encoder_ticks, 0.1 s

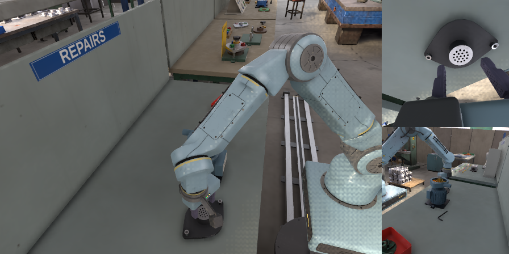R joints -14 38 28 96 -37 59 62, 511 285 75, -1 1 -100, -48 -88 -1, 58. Torso joints 412. Camera 388 629 648, 26 -75 -61, -96 -29 -6
1893,2480,2361,3143,1632,2724,2755,58,412

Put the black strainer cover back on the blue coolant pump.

1885,2493,2349,3157,1630,2687,2782,58,412
